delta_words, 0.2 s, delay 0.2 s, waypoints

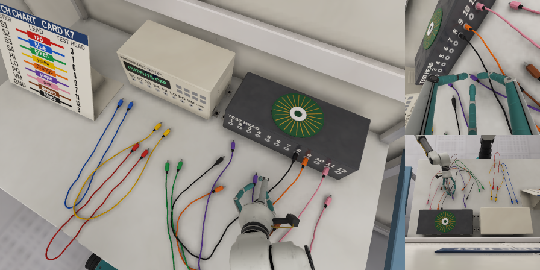R 166 677 172, 26 68 68, -24 73 -64, 27, tips 0 -19 199, 17 10 199, -17 10 199. Base. Camera 724, 0 89 45, 100 0 0

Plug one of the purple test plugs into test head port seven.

R left 1 down 27 away 19 ccw 6 close 10t500503499i496498499m504498499 B500500500
